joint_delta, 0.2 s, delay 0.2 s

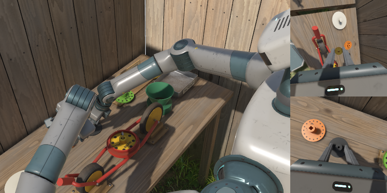R joints 73 23 -105 65 -116 48 52, 802 -176 20, 40 4 -92, 9 -100 0, 50. L joints 71 29 -68 112 -124 95 152, 649 85 272, 41 -10 -91, 89 -19 42, 31. Torso joints 839. Base. Camera 44 583 1087, 40 -64 -65, -85 -53 0

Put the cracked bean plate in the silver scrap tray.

R545556501651468562571500 L500500500501500500501469 B500500500
